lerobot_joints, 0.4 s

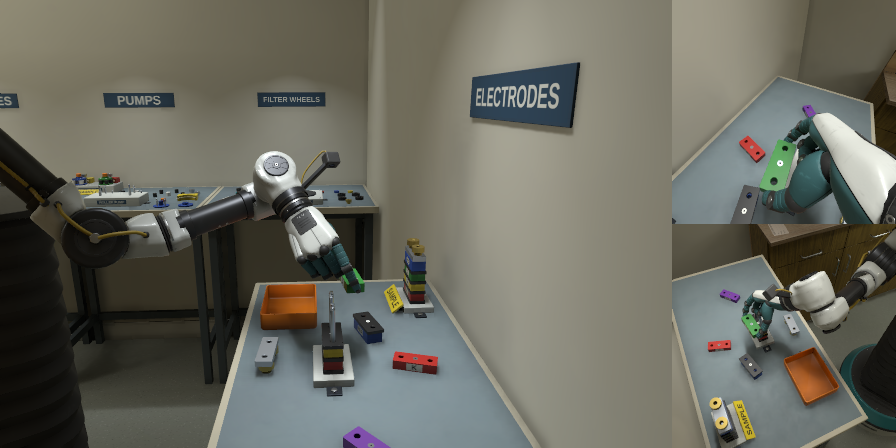R joints 31 17 72 -29 -87 115, 548 -505 142, 48 -21 -85, -40 -92 0, 46, tips 15 5 125, 15 87 125, 6 45 63, -10 42 56, -22 42 51. Torso joints 441. Base. Camera 110 -1108 432, 54 80 -26, 83 -56 0
{"j1.pos": 30.9, "j2.pos": 17.4, "j3.pos": 71.9, "j4.pos": -29.4, "j5.pos": -87.3, "j6.pos": 114.7, "grip.pos": 48, "thumb_x.pos": 14.8, "thumb_y.pos": 5.3, "thumb_z.pos": 124.5, "index_x.pos": 15.0, "index_y.pos": 87.0, "index_z.pos": 125.2, "middle_x.pos": 6.1, "middle_y.pos": 45.2, "middle_z.pos": 62.9, "ring_x.pos": -10.0, "ring_y.pos": 42.2, "ring_z.pos": 56.1, "little_x.pos": -21.8, "little_y.pos": 41.9, "little_z.pos": 50.9, "t1.pos": 440.7, "forward.pos": 0.0, "left.pos": 0.0, "turn_left.pos": 0.0}

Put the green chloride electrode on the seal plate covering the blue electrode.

{"j1.pos": 36.6, "j2.pos": 12.3, "j3.pos": 50.8, "j4.pos": -34.8, "j5.pos": -69.4, "j6.pos": 119.2, "grip.pos": 32, "thumb_x.pos": 16.1, "thumb_y.pos": 21.0, "thumb_z.pos": 123.4, "index_x.pos": 15.9, "index_y.pos": 72.3, "index_z.pos": 124.4, "middle_x.pos": 6.1, "middle_y.pos": 44.5, "middle_z.pos": 62.6, "ring_x.pos": -10.4, "ring_y.pos": 41.7, "ring_z.pos": 56.8, "little_x.pos": -21.5, "little_y.pos": 41.9, "little_z.pos": 50.8, "t1.pos": 440.7, "forward.pos": -0.1, "left.pos": 0.0, "turn_left.pos": 0.0}
